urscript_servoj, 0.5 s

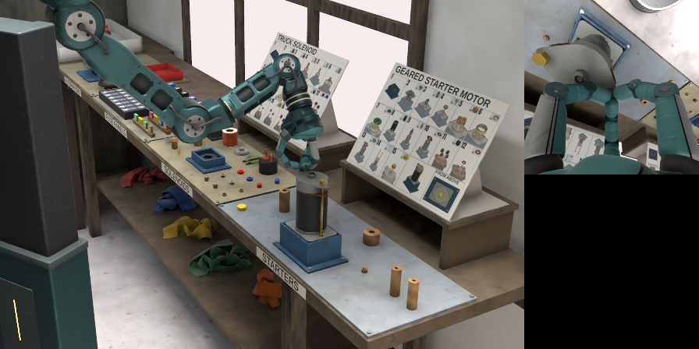R joints 34 37 80 -41 -106 -113, 451 -329 210, 2 1 -100, 45 89 1, 5, tips 0 -10 134, 11 6 137, -9 5 134. Torso joints 828. Base. Camera -1070 -1146 951, 78 48 -40, 52 -85 0
servoj([0.5912, 0.6462, 1.3964, -0.7094, -1.8479, -1.9658])
rq_move(247)
set_thumb([0.000, -0.010, 0.134])
set_index([0.011, 0.006, 0.137])
set_middle([-0.009, 0.005, 0.134])
set_torso([0.828])
set_base([0.000, 0.000, 0.0000])

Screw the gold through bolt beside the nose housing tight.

servoj([0.6468, 0.5230, 1.6466, -0.3715, -1.5654, -2.6517])
rq_move(237)
set_thumb([0.000, -0.015, 0.140])
set_index([0.010, 0.006, 0.137])
set_middle([-0.013, 0.008, 0.140])
set_base([0.000, 0.000, -0.0003])
